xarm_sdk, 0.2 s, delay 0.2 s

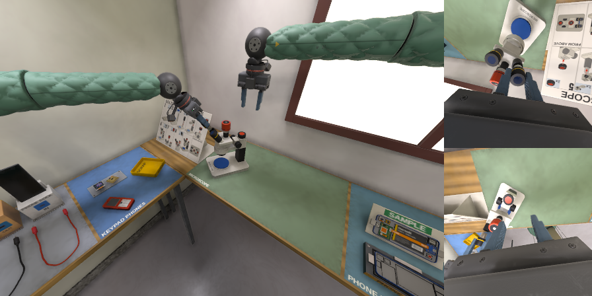R 747 -112 350, 1 1 -100, -49 -87 -1, 53. L 747 85 266, 21 -53 -82, 82 55 -15, 28. Base. Head 0 37. Camera 151 2 583, 79 1 -61, 1 -100 0
right.set_servo_cartesian([746.8, -112.2, 350.2, -179.5, -0.3, -29.1])
right.set_gripper_position(409)
left.set_servo_cartesian([747.4, 85.2, 266.2, -169.8, 33.5, 129.2])
left.set_gripper_position(218)
base.move(0.0, 0.0, 0.0)
head.move(0.5, 36.9)

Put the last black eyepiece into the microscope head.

right.set_servo_cartesian([746.7, -112.2, 350.3, -179.5, -0.3, -29.1])
left.set_servo_cartesian([747.0, 82.2, 265.4, -169.8, 33.6, 129.2])
left.set_gripper_position(184)
head.move(0.6, 36.8)
